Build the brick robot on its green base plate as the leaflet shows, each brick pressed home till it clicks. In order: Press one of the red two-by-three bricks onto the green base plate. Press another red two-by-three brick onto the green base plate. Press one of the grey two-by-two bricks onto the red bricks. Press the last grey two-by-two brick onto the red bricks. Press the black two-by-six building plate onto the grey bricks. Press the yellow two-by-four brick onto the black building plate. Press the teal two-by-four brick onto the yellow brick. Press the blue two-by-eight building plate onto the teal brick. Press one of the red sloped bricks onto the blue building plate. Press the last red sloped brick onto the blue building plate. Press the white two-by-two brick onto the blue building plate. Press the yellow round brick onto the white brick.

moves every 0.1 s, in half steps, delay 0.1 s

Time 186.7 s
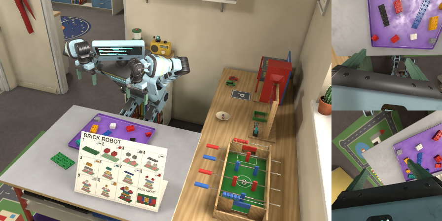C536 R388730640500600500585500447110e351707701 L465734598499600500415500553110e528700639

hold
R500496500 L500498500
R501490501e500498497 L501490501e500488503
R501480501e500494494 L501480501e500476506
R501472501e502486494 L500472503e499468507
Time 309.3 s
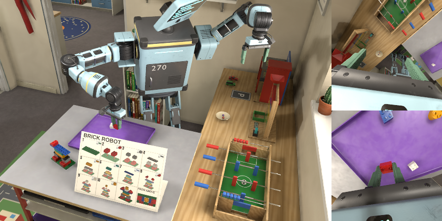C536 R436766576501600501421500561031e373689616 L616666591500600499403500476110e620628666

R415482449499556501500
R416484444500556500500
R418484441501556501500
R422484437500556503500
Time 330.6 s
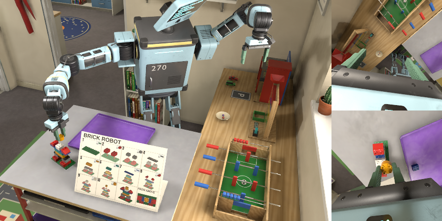C536 R372755536501600500552500585030e374689615 L616666591500600499403500476110e620628666

R493522486499512501500
R497518497499506501500
R500508500
hold
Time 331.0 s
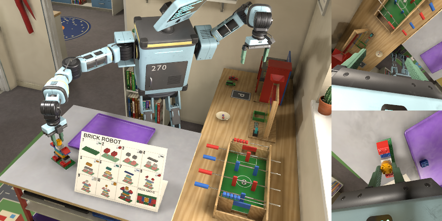C536 R370758533501600499560500580030e378691609 L616666591500600499403500476110e620628666

R500502500
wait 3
R501504501
R501508501
R501510501
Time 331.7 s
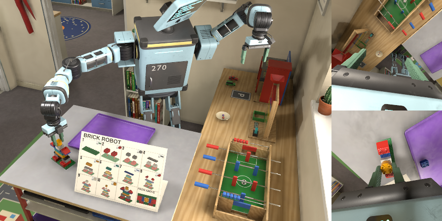C536 R371759533500600499560500580030e378691609 L616666591500600499403500476110e620628666

R500508500
R501504499
hold
R499502499
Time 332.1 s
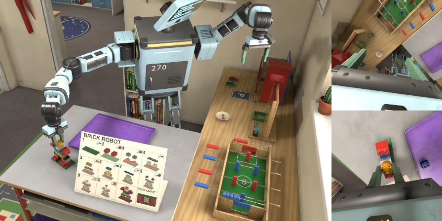C536 R371760533500600499560500580030e378691609 L616666591500600499403500476110e620628666

R497502500
R499500501
R500500503
R503500500
R503502497
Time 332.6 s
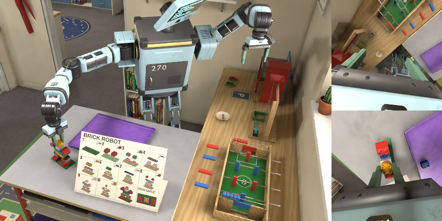C536 R371760533500600499560500580030e378691609 L616666591500600499403500476110e620628666

R500502500
R497504500
R497512500
R499520501
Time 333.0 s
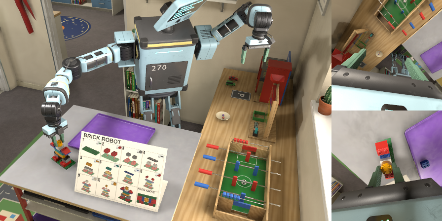C536 R371760533501600499560500580030e378691609 L616666591500600499403500476110e620628666

R499526501
R499526501
R499528501
hold
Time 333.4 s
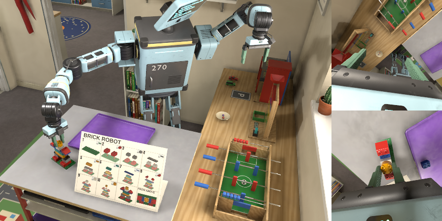C536 R371761533500600498560501580030e378692609 L616666591500600499403499476110e620628666

R499516501
R499506501
R499504501
R499502501
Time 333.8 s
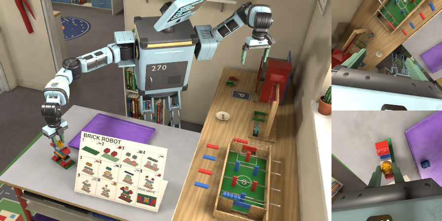C536 R371761533501600499560501580030e378692609 L616667591500600499403500476110e620629666

hold
hold
R500502500501500501514
hold
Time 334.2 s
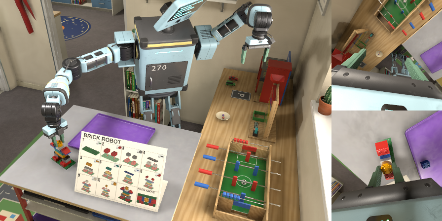C536 R371761533501600499560501580032e378692609 L616666591500600499403500476110e620628666

R500502500
hold
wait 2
R500482500
R501460501
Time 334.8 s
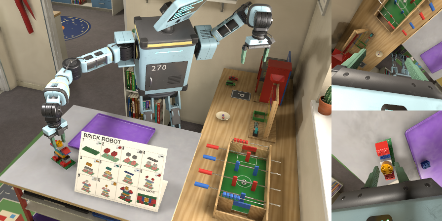C536 R371761533500600499560500580044e378692609 L616666591500600499403500476110e620628666

R505442507
R510434516501500499500
R521438540
R535450563
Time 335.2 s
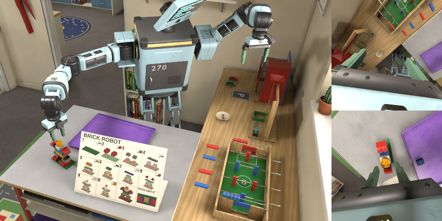C536 R372750535500600499560500580044e376688612 L616666591500600499403500476110e620628666

R544466577
R547480579
R543490572
R536494562
